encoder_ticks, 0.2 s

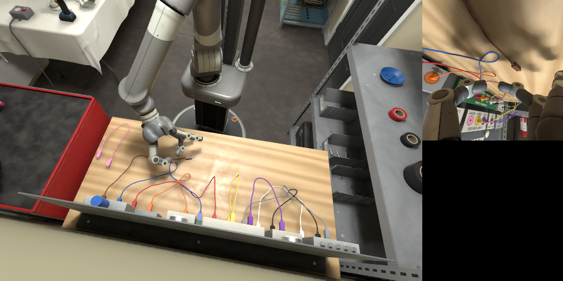R joints -29 10 -52 133 -100 -61 -30, 503 15 923, 35 51 -78, -90 41 -14, 20, tips 0 -23 158, 30 124 157, 0 21 160, -30 123 159. Torso joints 644. Base. Camera 760 216 1666, -45 -11 -89, -30 95 3
1715,2159,1455,3561,906,1351,1712,20,0,-23,158,30,124,157,0,21,160,-30,123,159,644,0,0,2048

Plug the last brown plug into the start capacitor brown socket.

1722,2215,1478,3496,831,1253,1707,20,0,-24,158,30,125,157,0,21,160,-30,125,156,644,0,0,2048
